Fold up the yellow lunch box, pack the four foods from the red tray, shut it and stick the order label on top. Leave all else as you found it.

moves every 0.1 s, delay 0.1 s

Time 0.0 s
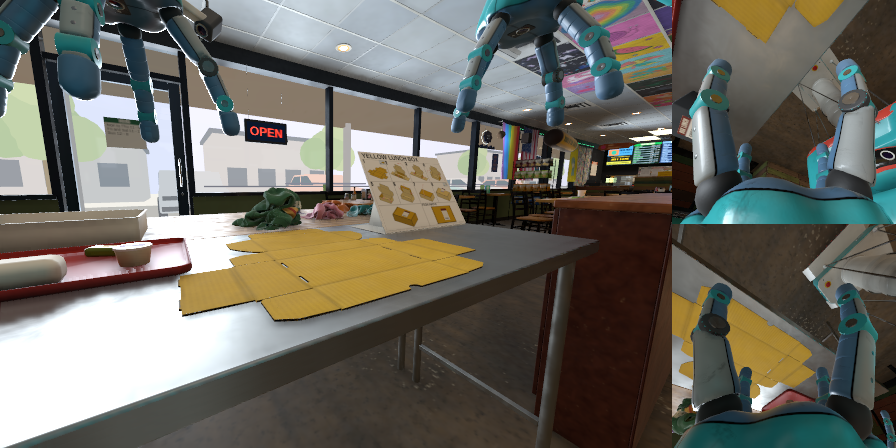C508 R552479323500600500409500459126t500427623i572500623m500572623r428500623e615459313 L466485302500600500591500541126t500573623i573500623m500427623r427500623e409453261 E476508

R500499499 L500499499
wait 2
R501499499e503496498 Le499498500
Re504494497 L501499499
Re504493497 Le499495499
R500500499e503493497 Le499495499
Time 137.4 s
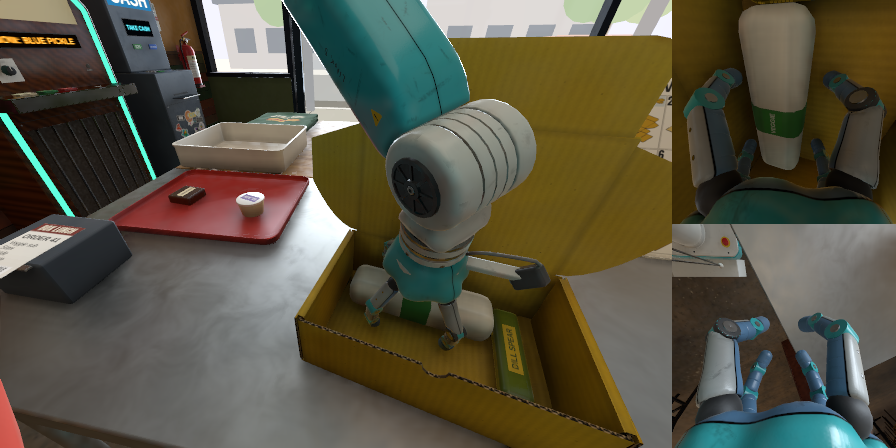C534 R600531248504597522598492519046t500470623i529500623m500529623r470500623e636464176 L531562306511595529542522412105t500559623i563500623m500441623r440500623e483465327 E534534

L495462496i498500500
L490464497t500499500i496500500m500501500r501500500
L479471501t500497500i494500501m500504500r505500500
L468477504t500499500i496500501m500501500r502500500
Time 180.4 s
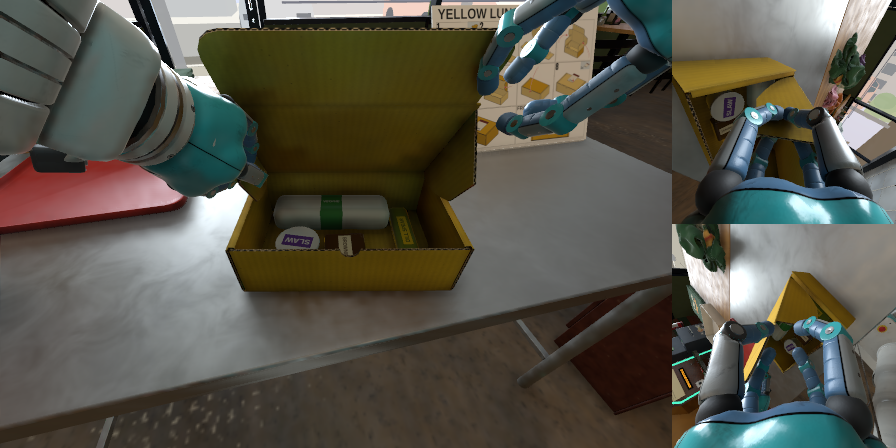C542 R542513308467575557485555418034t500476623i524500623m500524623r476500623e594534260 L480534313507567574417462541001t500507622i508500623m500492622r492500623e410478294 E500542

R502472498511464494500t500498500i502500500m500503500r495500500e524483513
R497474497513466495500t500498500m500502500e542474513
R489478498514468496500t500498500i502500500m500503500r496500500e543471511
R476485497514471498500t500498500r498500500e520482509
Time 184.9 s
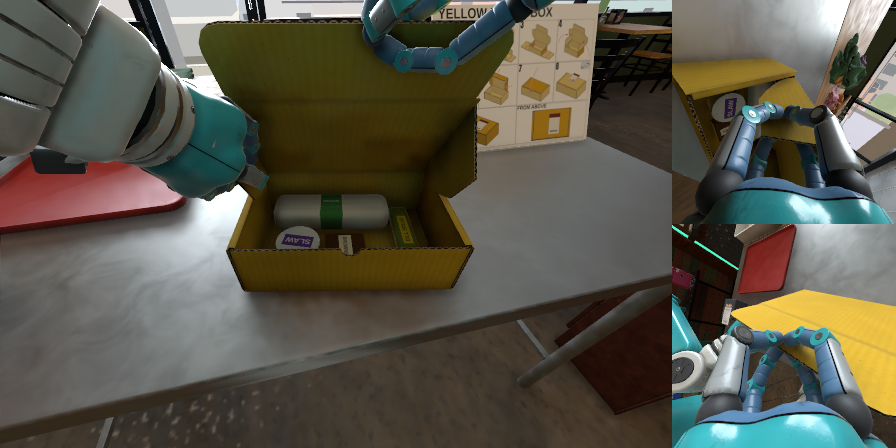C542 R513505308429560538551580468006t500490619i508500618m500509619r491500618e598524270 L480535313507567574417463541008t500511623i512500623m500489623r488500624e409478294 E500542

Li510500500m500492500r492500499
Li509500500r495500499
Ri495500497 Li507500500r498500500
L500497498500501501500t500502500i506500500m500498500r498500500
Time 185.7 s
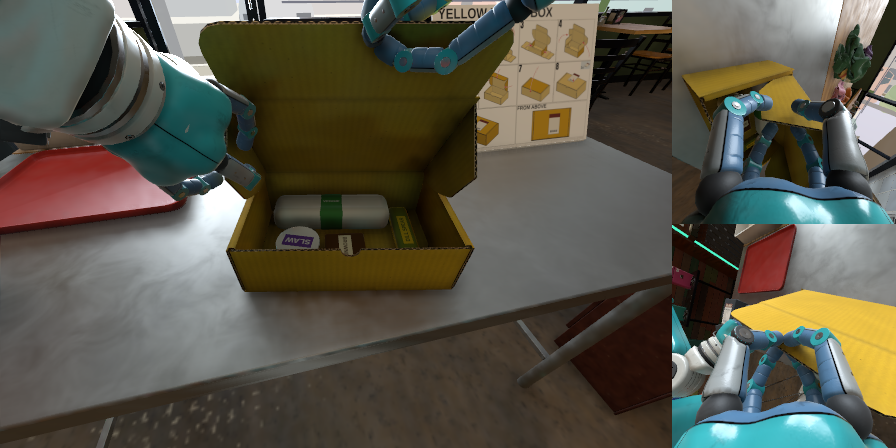C542 R513505308429560538551580468006t500490619i509500618m500509619r491500618e598525270 L478528309507570571429453553028t500521623i526500623m500479623r479500623e407473294 E500542

L491482498496524520500i497500500
L490488504494530523500t500502500i499500500m500497500r497500500
L489490507493533524500e483455489
L489490508494535523500t500503500i502500500m500497500r497500500e484457486
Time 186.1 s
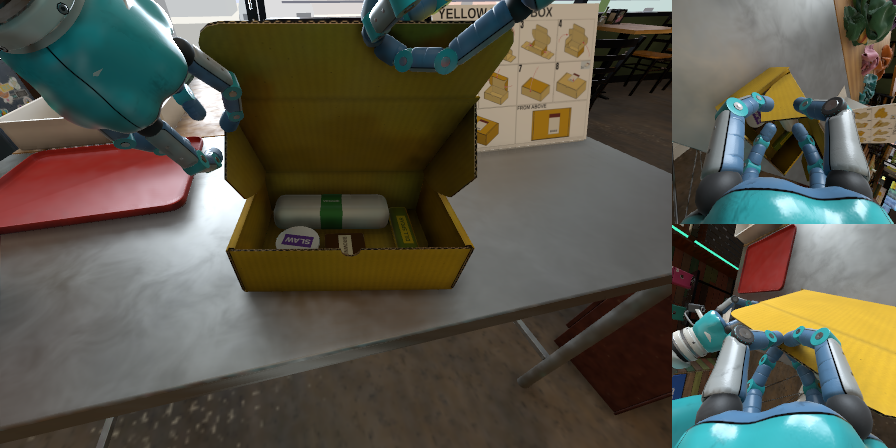C542 R513506308429560538551580468006t500490619i509500618m500509619r491500618e598525269 L473523309511578562476442578033t500523623i524500623m500477623r477500623e401456290 E500542

L490490508495537521500e485464484
L489491508495538520500t500503500i503500500m500497500r497500500
L489490509496539519500
L489490508496539517500t500502500i503500500m500497500r497500500
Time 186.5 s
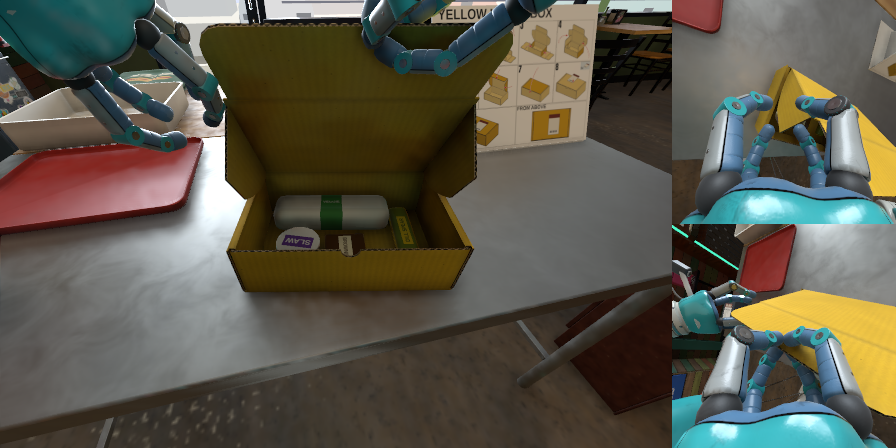C542 R513506308429560538551580468006t500490618i509500618m500509619r491500618e598525269 L469520313517586548537450578039t500526623i526500623m500474623r474500623e394442283 E500542

L489490507497539515500e491476484
Rm501495497 L489491507498539513500t500503500i503500500m500497500r497500500
Rm501495497 L490492508499539511500
Rm501495497 L491492509499538510500i502500500m500498500r498500500
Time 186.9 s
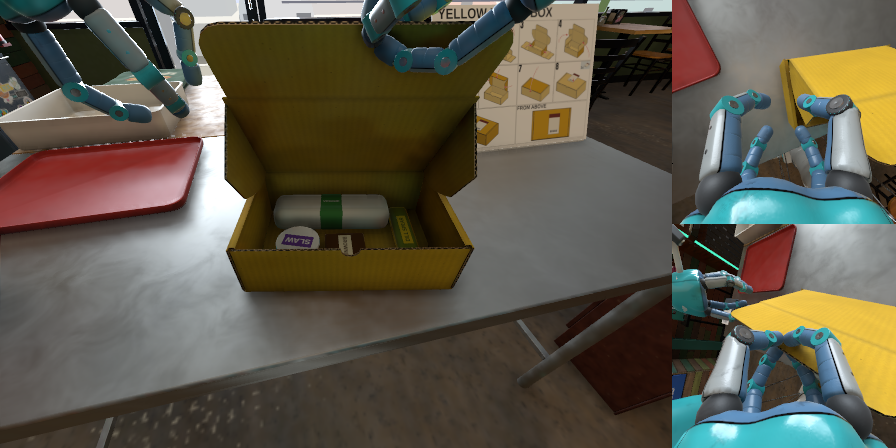C542 R513505308429560538551580468006t500490618i509500618m500509619r491500618e598525270 L464515317524592531586465538045t500529623i529500623m500471623r471500623e391434277 E500542

Rm501495497 L496494511500537508500t500502500i502500500m500498500r498500500
Rm501495497 L502497515500537506500t500502500i503500500m500497500r497500500
Rm501495497 L511502520500534505500t500502500
Rm501495497r505499497 L520506526501531504500t500502500m500497500
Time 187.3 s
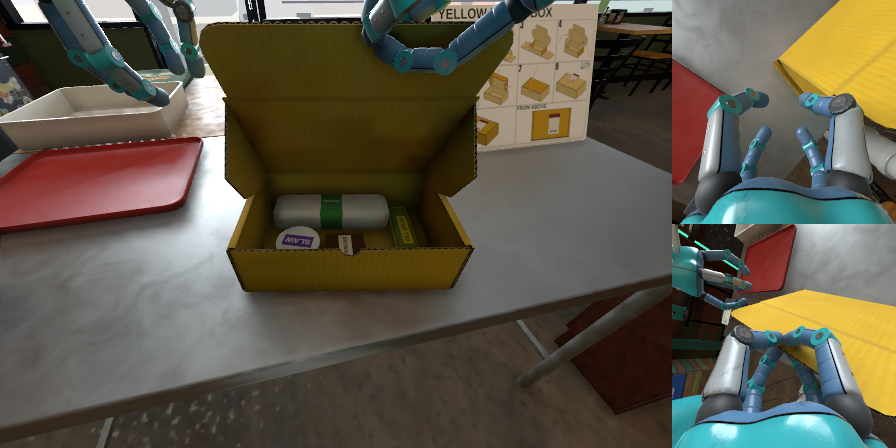C542 R513505308429560538551580468006t500490618i509500618m500509619r491500618e598525270 L467515324528594518596473489050t500531623i532500623m500468623r468500623e392436280 E500542

Rt500501500i494499497m501495497r505499497 L528509530501528502500t500502500i502500500r498500500
Ri494499497m501495497r505499497 L532511534501526501500t500503500i502500500m500498500r498500500
Ri494499497m501495498 L535512535502524501500i503500500m500498500r497500500
Ri494499497m501495498 L536513535503524500500t500502500m500498500
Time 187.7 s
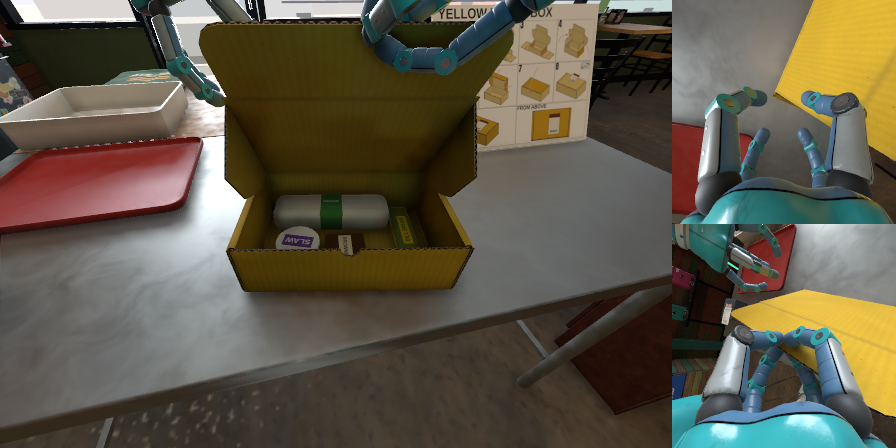C542 R513505308429560538551580468006t500490619i509500618m500509619r491500618e598525269 L479520337531595508587475458054t500534623i534500623m500466623r466500623e407447292 E500542

Ri494499497m501495498 L536515533502523499500t500502500i503500500m500497500r497500500
Ri494499497m501495497r505499497 L534518531502520499500
Ri494499497m501495497r505499498 L533523524502515499500
Ri494499497m501495497r505499498 L531530516502509499500
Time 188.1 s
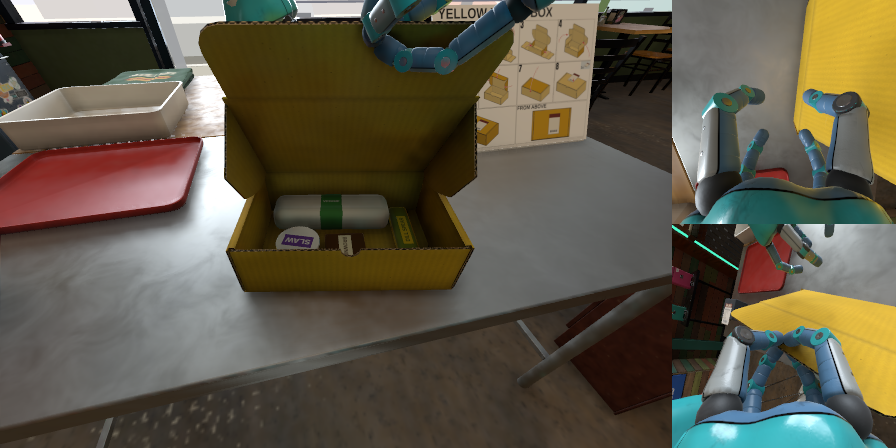C542 R513505308429560538551580468006t500490619i509500618m500509619r491500618e598525269 L495528350534594500570475433058t500536623i536500623m500464623r464500623e427462299 E500542

Rm501495497r505499497 L528535509502504500500
Ri494499497m501495497r505499497 L524537504501501500500
Ri494499497m501495497r505499497 L518536500
Rm501495497r505499497 L510531497501500500500
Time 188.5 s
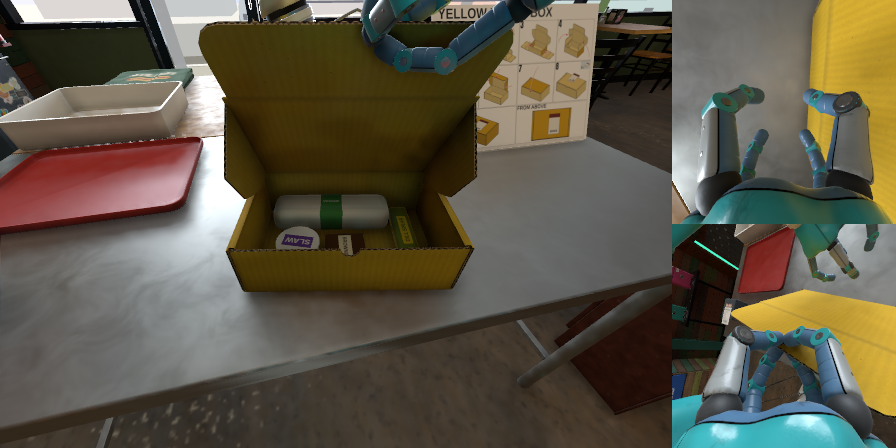C542 R513505308429560538551580468006t500490619i508500618m500509619r491500618e598524269 L506545352534594500567475431059t500536623i536500623m500464623r464500623e442475298 E500542

Rm501495497r505499497 L504526495
Rm501495497r505499497 L501524494
Ri494499497m501495498r505499498 L500517495
Ri494499497m501495498r505499498
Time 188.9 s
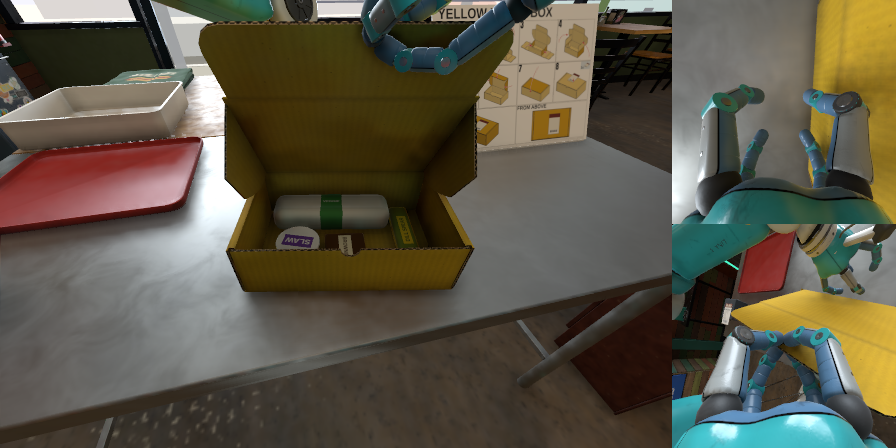C542 R513505308429560538551580468006t500490619i508500618m500509619r491500618e598525270 L507555350534594500567476430059t500536623i536500623m500464623r464500623e444481297 E500542

Ri494499497m501495498r505499498 L500500499
Ri494499496m501495497r505499497
Ri494499496m501495497r505499497
Ri494499496m501495497r505499497
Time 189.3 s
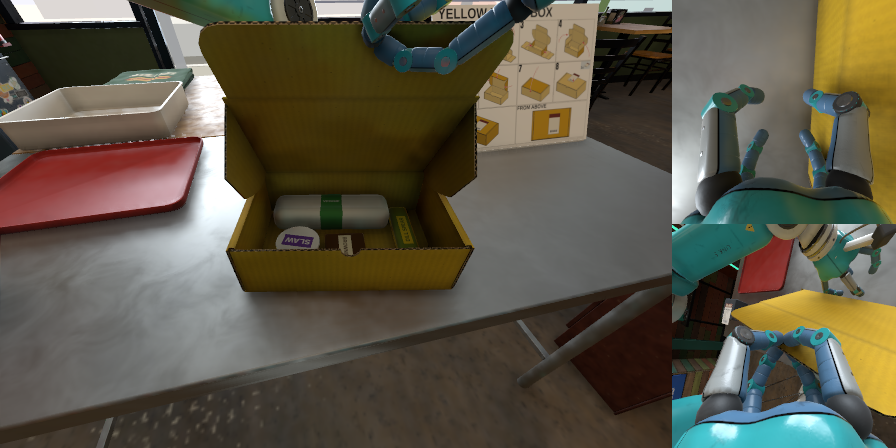C542 R513505308429560538551580468006t500490619i509500618m500509619r491500618e598525269 L507556350534594501567476430059t500536623i536500623m500464623r464500623e444482297 E500542

R499501498504499501500i494499497m501495497r505499497
R499506494515499501500i494499497m501495497r505499497
R500510491526500501500i494499497m502495498r505499498
R499512490530500501500t500502499i494499497m502496498r504499498
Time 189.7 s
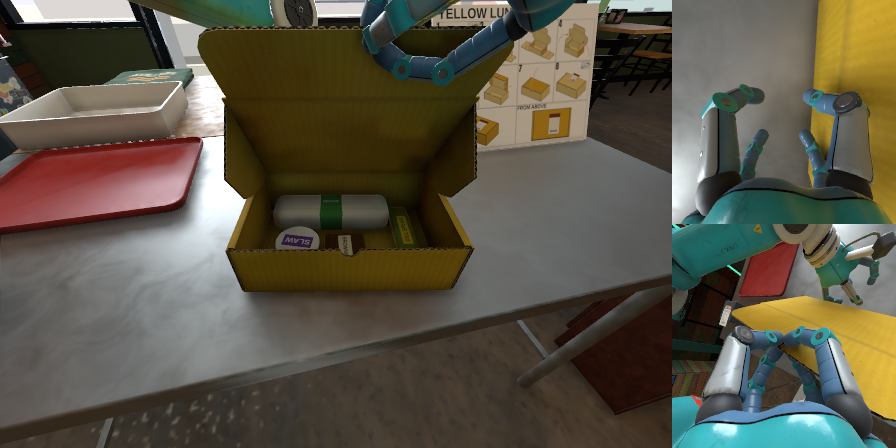C542 R513507306428549549550586486006t500490619i509500618m500509619r492500618e602529262 L507555350534594501567476430059t500536623i536500623m500464623r464500623e444482297 E500542

R499513492530501500500i494499497m502496498r503499499
R499516494530500500500i494499497m502495498r502499499e504526442
R498518495530500501500i494499497m502495498r502499499e481536420
R499520498530501500500i494499497m502494497r501499499e470532414
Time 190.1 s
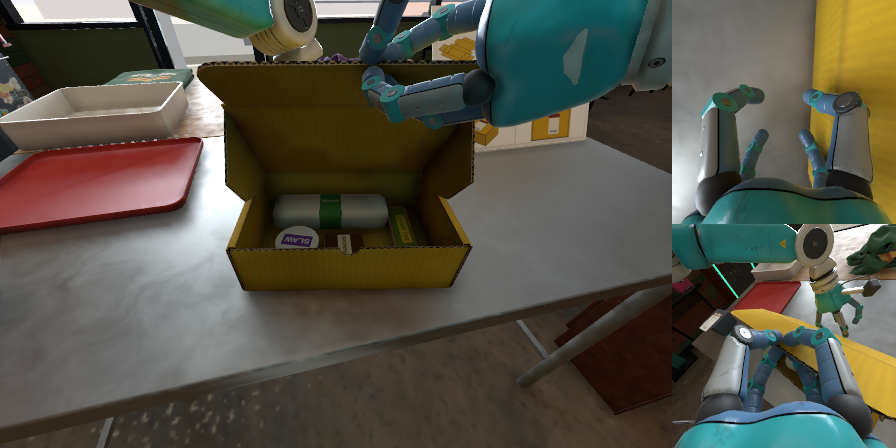C542 R513512303427523564548584525008t500489620i509500618m500510619r492500618e601541237 L507555351534594501567476430059t500536623i536500623m500464623r464500623e444482297 E500542

R500523502529502500500i494499498m502494498r501499500e480516433
R500527507525502500500i495499498m502494498r501499500e497504461
R500528510519501500500i495499498m502495498r502499499e505499484
R499525509514501499500i494499497m502496498r504499499e506498495 Lr497500500
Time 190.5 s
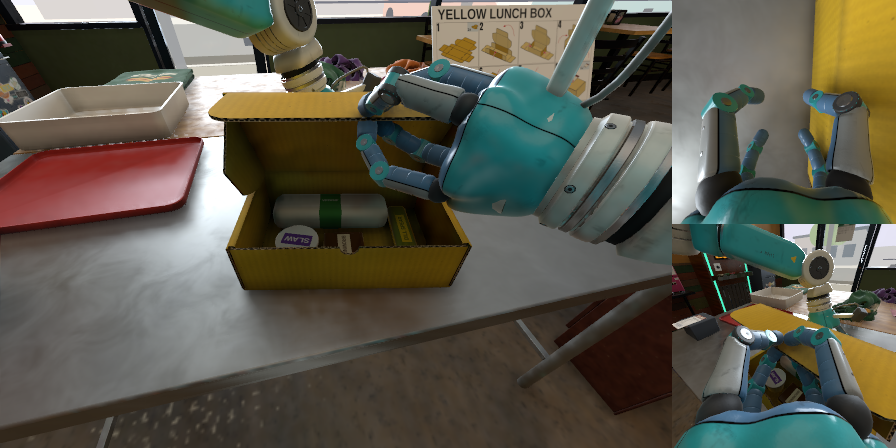C542 R513521304428497569548570553005t500491619i510500619m500509619r490500619e598545217 L507555351534594500567476430059t500536623i536500623m500464623r465500623e445482297 E500542

R499521507510501499500t500501500i494500497m500494497r505500497e503499499
R498517505 Lr497500500
R496513503m500494496r506500496 Lr496500501
R495511502
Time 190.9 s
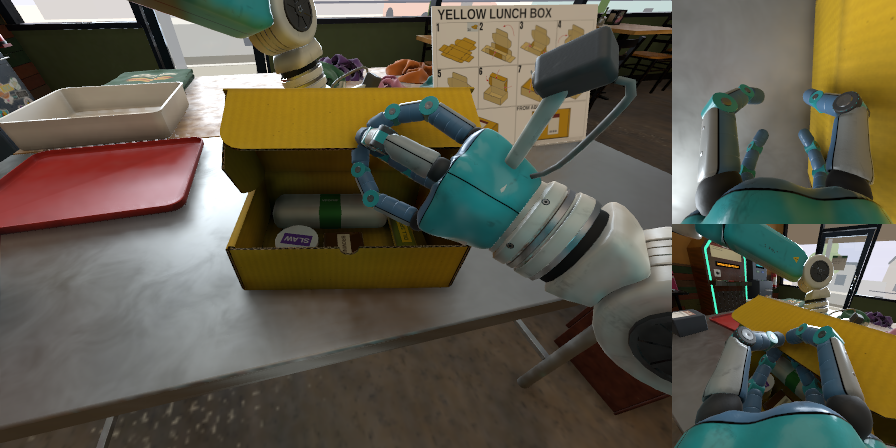C542 R512525306428489569549562561004t500492619i513500619m500509619r490500620e599545217 L507555351534594501567476430059t500536623i536500623m500464623r465500623e445482297 E500542

R494512501t500499500i492500497m500496497r505500497 Lr496500501
R493512501t500498500i492500498m500497498r504500497
R493511501496500500500t500498501i492500499m500498499r503500498e491503495
R494511501t500496502i495500500m500501500r500500499e490503495
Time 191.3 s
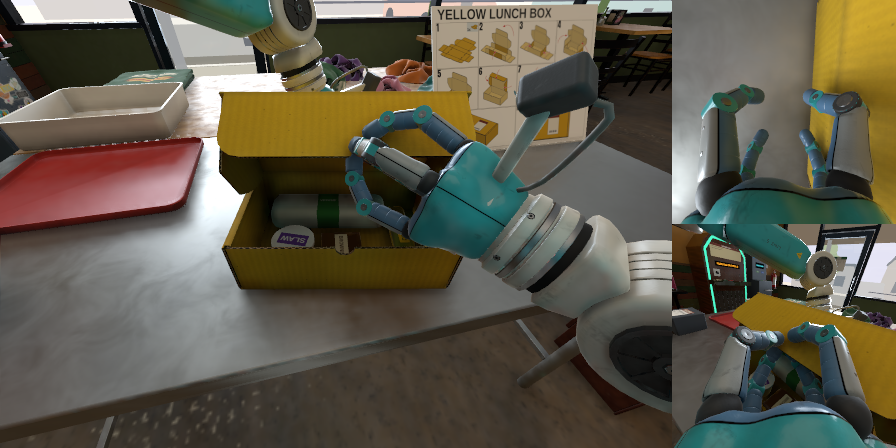C542 R511527305429488569549562561005t500490619i515500619m500509619r489500620e597545216 L506555351534594500567476430059t500536623i536500623m500464623r463500624e445482297 E500542

R494512502t500491503i502500502m500508503r493500502e493502497 Lr498500499
R495508502t500489504i504500502m500512504r491500503
R495507501497500500500t500490503i507500502m500512503r489500503
R496506501497500500500t500493502i508500502m500510502r491500502
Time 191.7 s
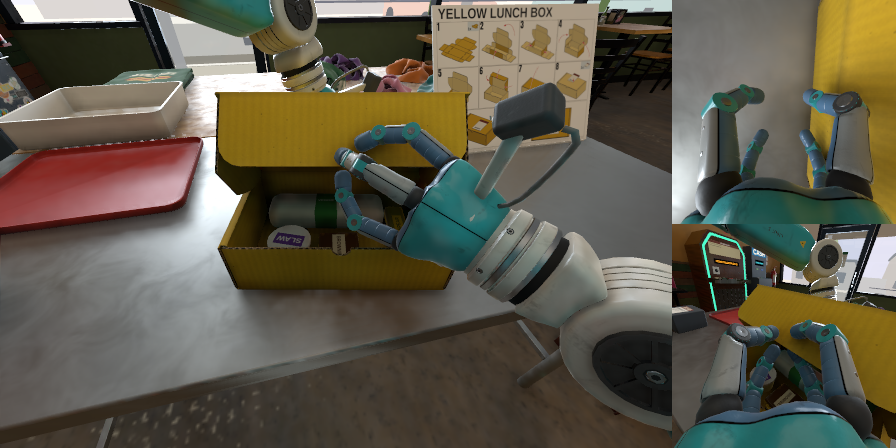C542 R509531305429491570549564559026t500480623i521500623m500519623r481500622e595546214 L507555351534594500567476430059t500536623i536500623m500464623r463500623e445482297 E500542

R498507502t500495501i506500501m500507501r494500501 Lr498500500
R498507502497499499500t500495500i506500500m500506500r494500500e497501500
R498505501495500499500i504500499e491502494
R498498495488499500500t500495500i505500499m500505500r495500500e475504480 Lr499500500
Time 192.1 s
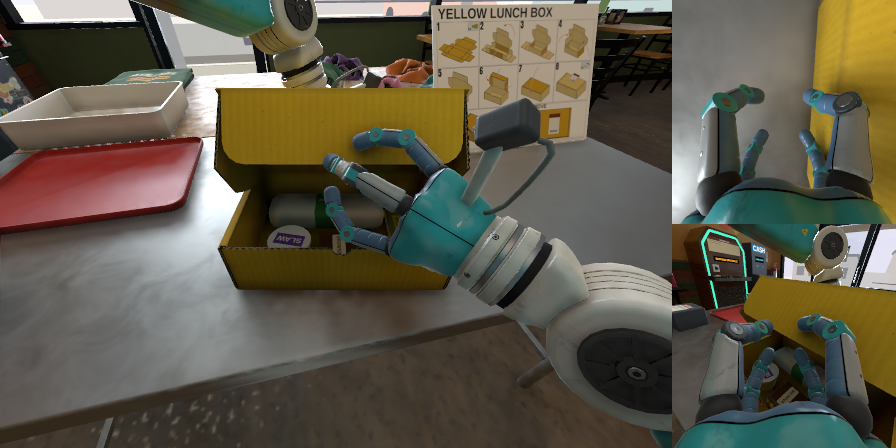C542 R508533305428494570549566556039t500474623i531500624m500526623r474500623e593546213 L507555351534594500567476430059t500536623i536500623m500464623r463500623e445482297 E500542

R499491490481499500500t500496500i503500499r496500500e460504472
R499487487478499499500t500494500i504500499m500505500r494500500e454502474
R499486487477500499500i503500499m500505500e456499484
R499486488476500500500t500495500i504500499m500506500r494500500e458498495
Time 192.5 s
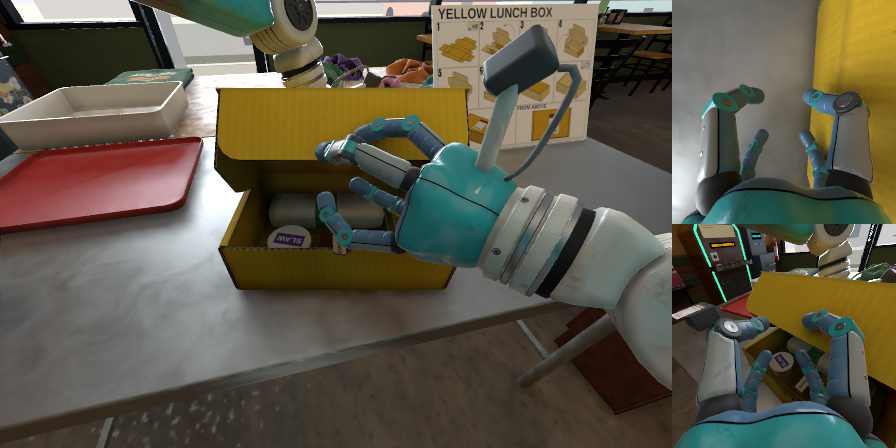C542 R508529300428516567549580534050t500468623i536500623m500531623r469500623e575547203 L507555351534594500567476430059t500536623i536500623m500464623r463500623e445482297 E500542

R499485490475500499500t500496500i504500499m500505500r495500500e460498507
R499482491473499499500t500495500i505500499m500505500r495500500e465498523
R499480493472499500500t500495500i504500500m500505500r495500500e481500542
R498480493471499499500t500495500i505500500m500505500r495500500e495501558
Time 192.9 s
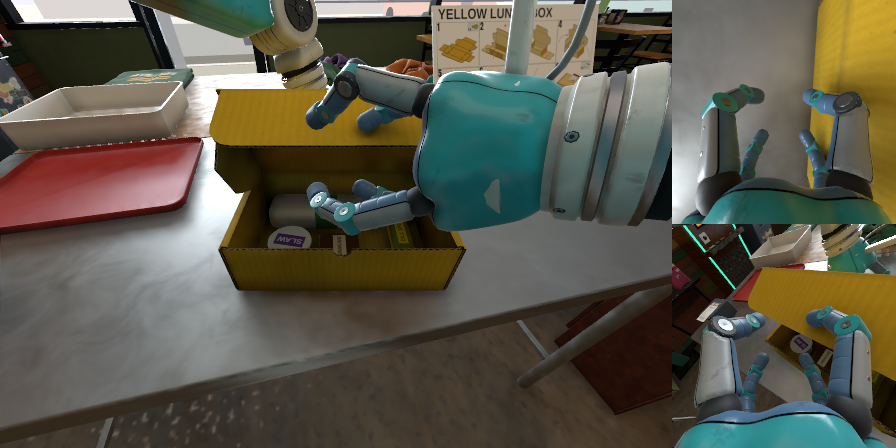C542 R507523296427540556549587501061t500463623i541500622m500537623r463500623e561547212 L507555351534594500567476430059t500536623i536500623m500464623r463500623e445482297 E500542

R498482494473500498500e504498563
R499489496484500499500e520498548
Ri500500501e536499532
R500500498499500500500e542498526
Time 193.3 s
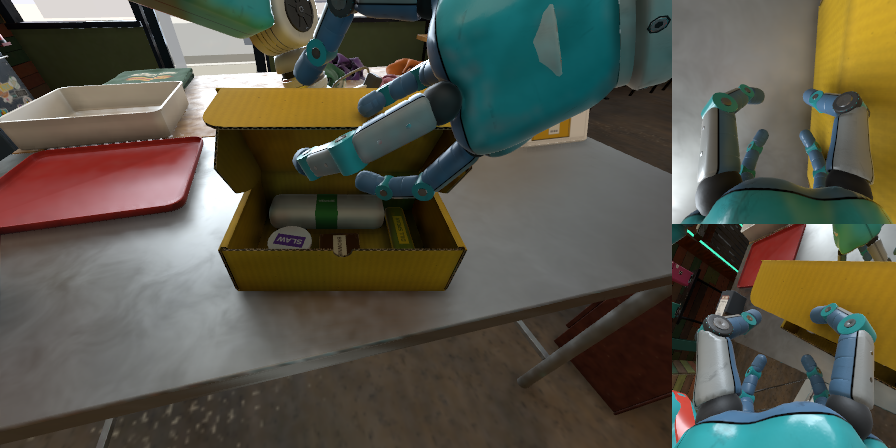C542 R507518295428554544550584479067t500460623i544500622m500540623r460500623e569546234 L507555350534594500567476430059t500536623i536500623m500464623r463500623e445482297 E500542

Ri499500501e542494526 Lr500500501
Ri498500501e540490526
R500499498i497500501e538487526
R500500498e537484526 Lr501500500
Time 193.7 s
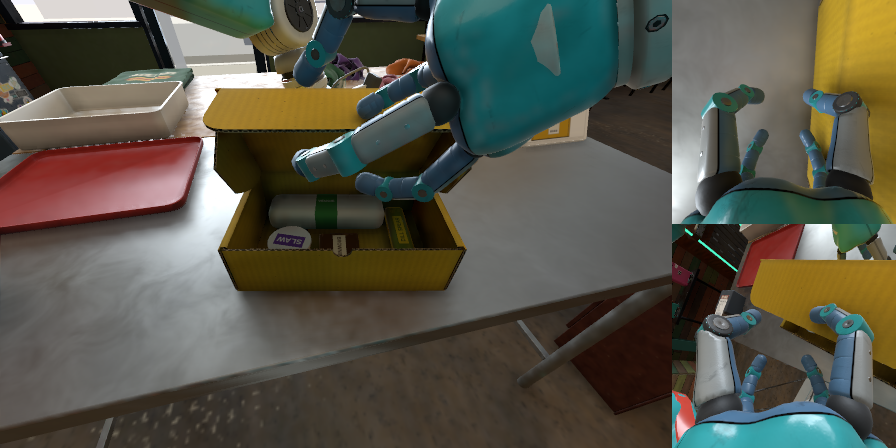C542 R507518295429554545550584479067t500460623i544500623m500540623r460500623e586542245 L507555350534594500567476430059t500536623i536500623m500464623r463500624e445482297 E500542

Ri497500500e536480527
R500500499499499500500i497500500e533477527
Re530475527
Ri497500500e527473526
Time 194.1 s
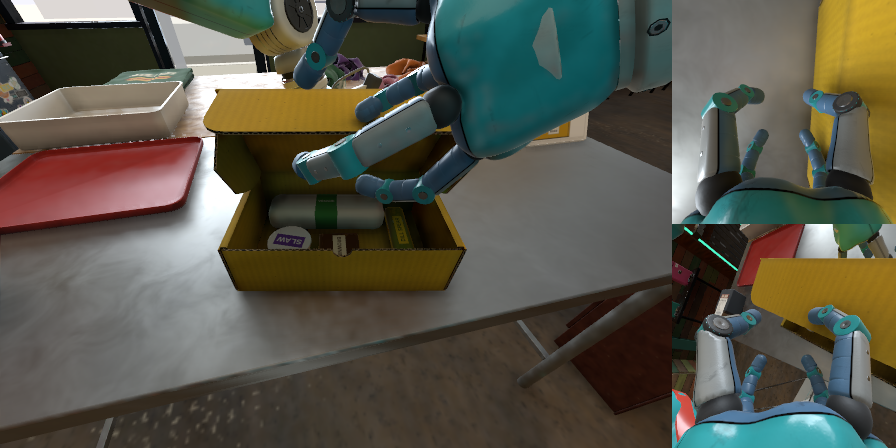C542 R507518295429554544550584479067t500460623i542500624m500540623r460500623e601533257 L507556350534594500567476430059t500536623i536500623m500464623r463500624e445482297 E500542

R498497500493501496500t500498500i500500499m500503500r497500500e510471534
R496493503482504488500 Lr500500499
R493491506475507480500t500496500i503500499m500504500r496500500
R492492508474509473500i504500500e454449559
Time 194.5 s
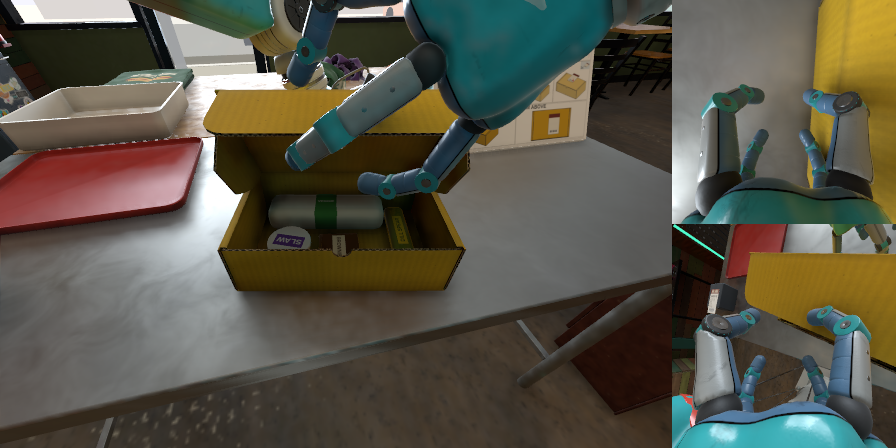C542 R505517296441574534561568458072t500458623i541500623m500543623r457500623e595520276 L507556350534594500567476430059t500536623i536500623m500464623r464500623e445482297 E500542

R492493510475510470500t500496500i507500500m500504500r496500500e461432557
R494494513477511471500i507500501e466429545
R498494515479508476500t500497500i508500501m500503500r497500500e475438530
R504494520482504482500i507500501e487451518
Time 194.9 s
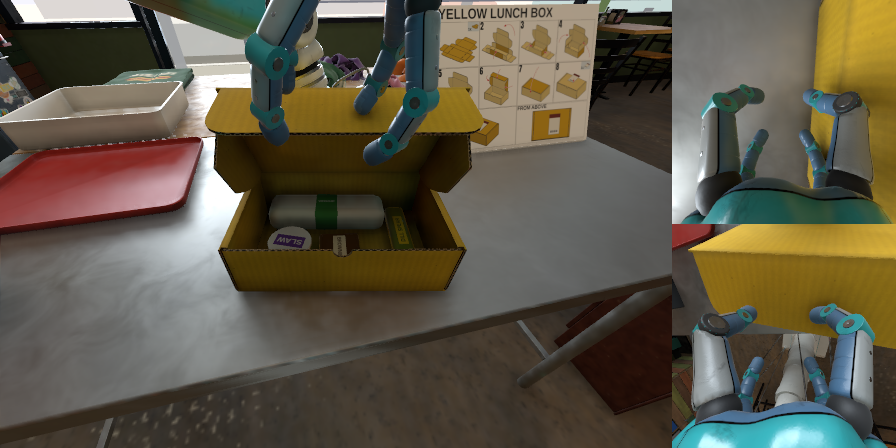C542 R504515301481598509571520433079t500454623i545500623m500546623r454500623e580491295 L507555350534594500567476430059t500536623i536500623m500464623r464500623e445482297 E500542

R508495523484501488500i507500500m500502500r498500500e494463510
R509498524485500491500e496472506
R511503522486500493500t500497500i510500500m500503500r497500500e496480504
R512510517488500496500i512500500e501488502 Lr499500500
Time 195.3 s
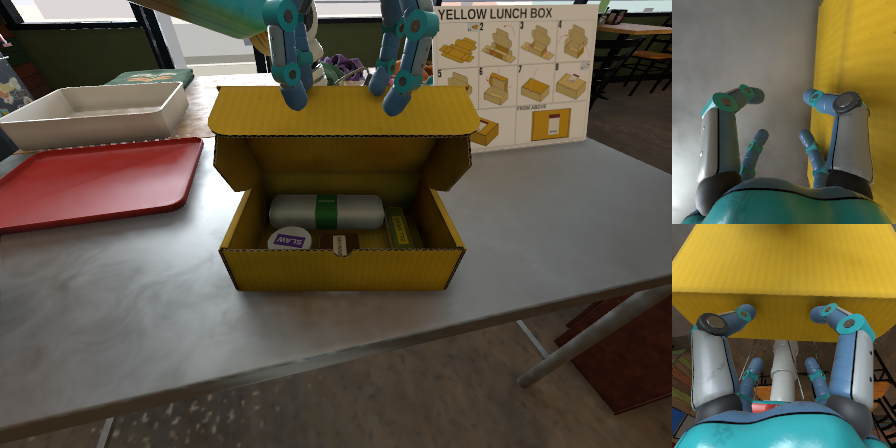C542 R507513310496599486572493431082t500453623i543500622m500548623r452500623e577477299 L507555351534594501567476430059t500536623i536500623m500464623r465500623e445482297 E500542

R515517515490500497500t500494500i517500500m500504500r496500500e504493501 Lr498500501
R518525516490501496500t500492500i518500500e503499500
R516525515492502496500t500488501i518500500e501503500 Lr493500501
R510519510t500485501i517500499 Lr490500501
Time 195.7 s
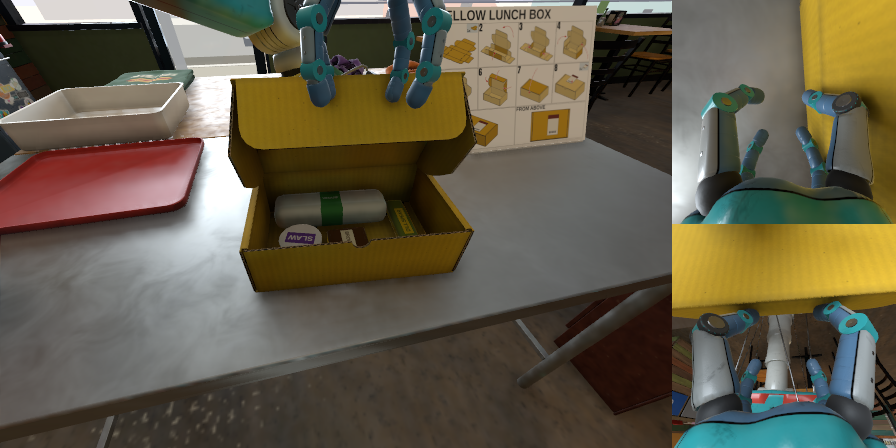C542 R513519315500596473572482433085t500453623i556500623m500551623r449500623e578474299 L507555351534594500567476430058t500535623i536500623m500464623r467500623e445482297 E500542

Rt500489500i503500500 Lt500502500r494500500
Rt500491499i493500500 Lt500501501r499500500
R500502499499500500500t500497500i497500501m500499500r501500500
R499502500t500505500i493500501m500493500r507500500
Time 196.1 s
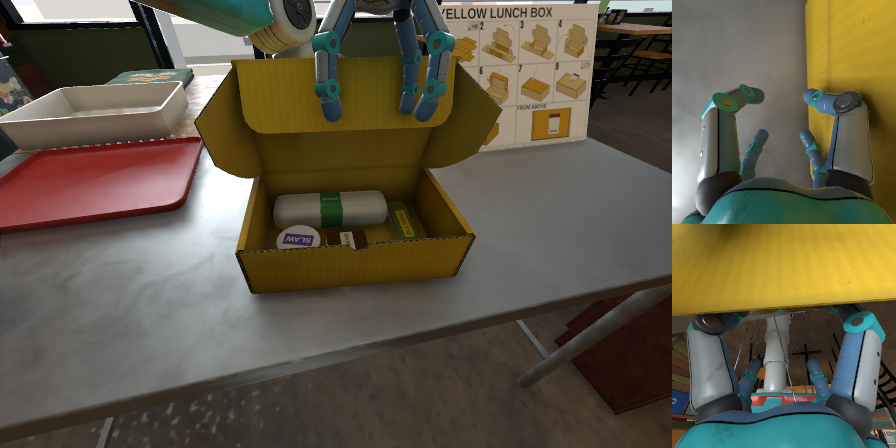C542 R514519315500596472572480433091t500447623i557500623m500551623r449500623e579474299 L507555351535594500567475431060t500537623i536500623m500464623r463500624e445482297 E500542

Rt500510500i490500502m500487500r513500500 Lt500501500r501500499
Rt500511499i487500501m500486499r514500499
Rt500495500i497500500m500506500r494500500
Rt500490500i502500499
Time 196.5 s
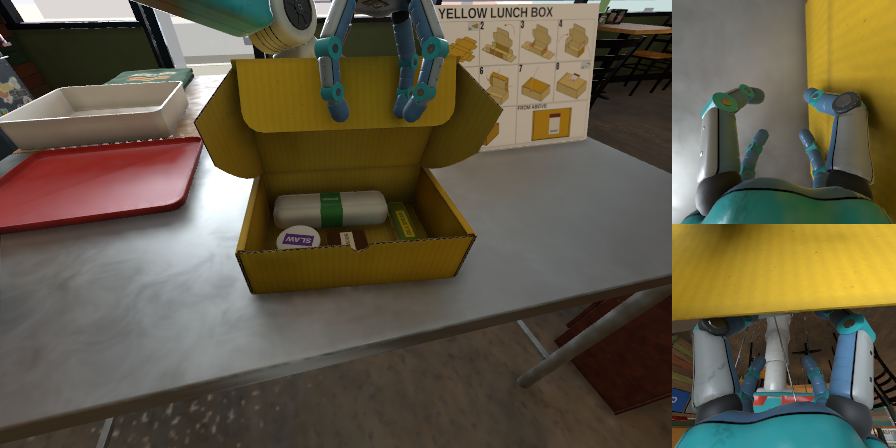C542 R513520315500596471572480433069t500458623i548500624m500540623r460500623e578474299 L507555351534594500568475431060t500537623i536500623m500464623r464500623e445482297 E500542

Rt500487500i505500498
Rt500488500i503500499 Lt500500499
Rt500489500
Rt500490499
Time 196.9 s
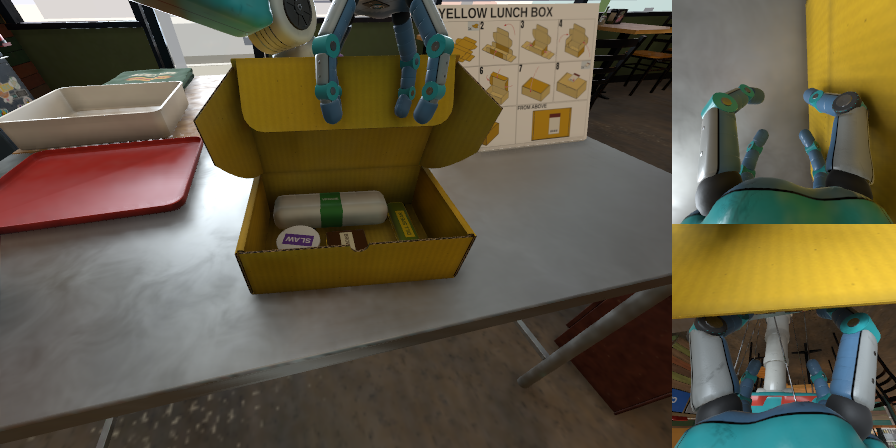C542 R513520315500596471572480433089t500449623i552500623m500552623r448500623e578474299 L507555351534594500568475431059t500536623i536500623m500464623r464500623e445482297 E500542

Rt500491499 Lt500501500
hold
Rt500494499
hold
